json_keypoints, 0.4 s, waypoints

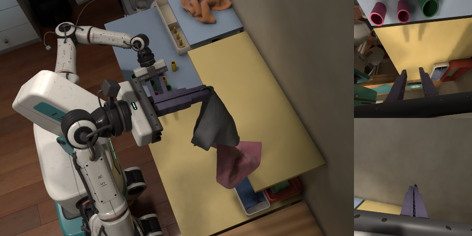R 407 -204 829, 97 7 -24, 7 -100 0, 2. L 381 210 153, 3 -71 -71, 100 5 0, 36. Base. Camera 267 -600 1515, 9 46 -88, 93 -35 -9
{"right": {"points": [291.2, -212.0, 857.4, 406.6, -193.0, 828.6, 408.1, -214.9, 828.7]}, "left": {"points": [377.2, 294.4, 237.5, 408.8, 210.9, 152.5, 352.9, 208.3, 152.7]}, "base": [0.0, 0.0, 0.000]}

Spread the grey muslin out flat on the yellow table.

{"right": {"points": [284.1, -209.0, 894.1, 402.7, -190.4, 885.0, 404.1, -210.7, 885.1]}, "left": {"points": [377.2, 294.3, 237.6, 408.8, 210.8, 152.6, 352.9, 208.2, 152.8]}, "base": [0.2, 0.0, 0.000]}
